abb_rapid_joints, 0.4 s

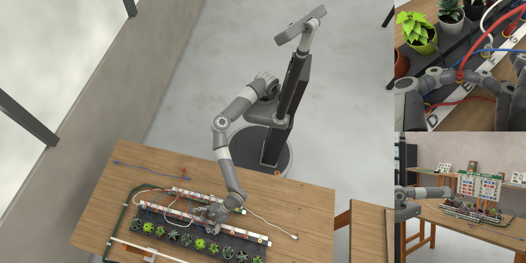R joints -55 90 72 69 70 -83 29, 225 823 51, 53 53 -66, 70 -71 -1, 7, tips 0 -17 157, 30 94 176, 0 13 159, -30 95 176. Torso joints 786. Base. Camera 54 1044 1547, 22 -45 -86, -95 -29 -9
MoveAbsJ [-55.0,89.7,72.1,68.9,69.8,-82.8,29.1], vmax, fine, tool0;
g_MoveTo 7.2;
Set_thumb [0.0,-17.3,156.7];
Set_index [30.3,94.2,175.9];
Set_middle [0.0,13.1,158.9];
Set_ring [-30.3,94.8,176.0];
Set_torso [786.3];
Set_base [0.0,0.0,0.0];

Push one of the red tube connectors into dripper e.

MoveAbsJ [-55.2,89.9,71.4,68.8,69.4,-82.6,29.0], vmax, fine, tool0;
g_MoveTo 0.0;
Set_thumb [0.0,-2.3,148.6];
Set_index [30.3,96.2,175.9];
Set_middle [0.0,-11.4,143.4];
Set_ring [-30.3,95.8,176.0];
Set_torso [785.4];
Set_base [0.1,0.0,0.0];
